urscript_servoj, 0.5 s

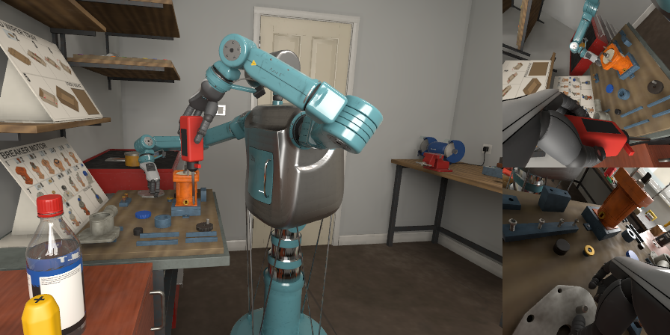R joints 63 52 -56 85 96 -83 -71, 485 -294 25, 2 -15 -99, -10 98 -15, 31, tips 16 16 108, 16 79 108, 6 44 74. L joints 109 69 -67 111 110 -77 -37, 459 270 324, 35 9 -93, -23 97 0, 36, tips 16 -21 124, 22 -72 125, 4 -72 126. Torso joints 296. Base. Camera 635 979 392, -42 -89 -19, -91 42 3
servoj([1.0982, 0.9114, -0.9843, 1.4816, 1.6713, -1.4457, -1.2404]) # right
rq_move(173) # right
set_thumb([0.016, 0.016, 0.108]) # right
set_index([0.016, 0.079, 0.108]) # right
set_middle([0.006, 0.044, 0.074]) # right
servoj([1.8965, 1.2122, -1.1744, 1.9366, 1.9171, -1.3454, -0.6428]) # left
rq_move(159) # left
set_thumb([0.016, -0.021, 0.124]) # left
set_index([0.022, -0.072, 0.125]) # left
set_middle([0.004, -0.072, 0.126]) # left
set_torso([0.296])
set_base([0.000, 0.000, 0.0000])

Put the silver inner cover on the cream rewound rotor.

servoj([1.0833, 0.9071, -0.9865, 1.4717, 1.6644, -1.4312, -1.2541]) # right
rq_move(187) # right
set_thumb([0.017, 0.021, 0.106]) # right
set_index([0.017, 0.072, 0.108]) # right
servoj([1.8986, 1.2099, -1.1738, 1.9351, 1.9172, -1.3474, -0.6412]) # left
rq_move(198) # left
set_thumb([0.019, -0.047, 0.116]) # left
set_index([0.020, -0.053, 0.120]) # left
set_middle([0.004, -0.064, 0.124]) # left
